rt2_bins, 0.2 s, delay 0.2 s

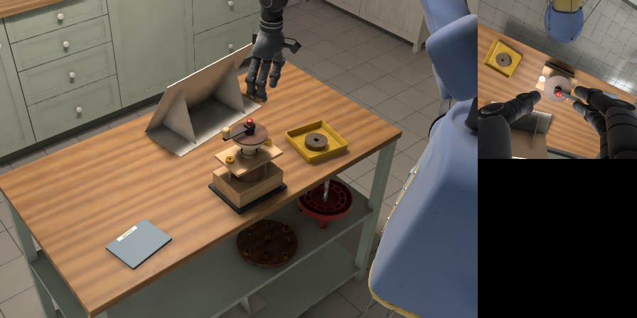R 604 -132 1240, 0 5 -100, 3 100 5, 60, tips 0 -42 176, 15 40 178, -15 40 178. Camera 24 1093 2122, 36 -67 -64, -87 -49 1

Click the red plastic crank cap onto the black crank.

1 128 128 128 128 128 128 154 128 128 128 128 128 128 128 128 128
